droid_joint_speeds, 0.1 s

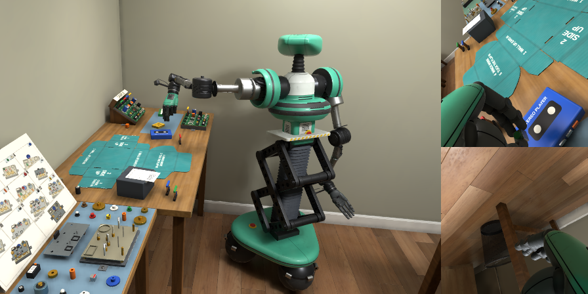R joints -21 8 0 47 0 -79 40, -200 -287 452, -95 32 -1, -20 -63 -75, 96, tips 15 -12 123, 21 106 124, 4 106 125, -13 107 122, -28 104 102. L joints 114 84 -111 87 71 -115 146, 363 596 899, 0 1 -100, 84 -55 0, 9, tips 15 -32 124, 24 -56 126, 6 -56 125, -10 -43 56, -22 -42 51. Torso joints 211. Base. Camera -1349 1164 1546, 81 -43 -41, -44 -90 7

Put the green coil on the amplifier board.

[0.00, 0.00, 0.00, 0.00, 0.00, 0.00, 0.00, 0.00, 0.000, 0.000, 0.000, 0.000, 0.000, 0.000, 0.000, 0.000, 0.000, 0.000, 0.000, 0.000, 0.000, 0.000, 0.000, -0.06, 0.06, 0.07, 0.83, -0.37, 0.10, -0.39, 1.00, 0.000, 0.000, 0.000, 0.000, 0.000, 0.000, 0.000, 0.000, 0.000, 0.000, 0.000, 0.000, 0.000, 0.000, 0.000, 0.000, 0.000, 0.000, 0.00]
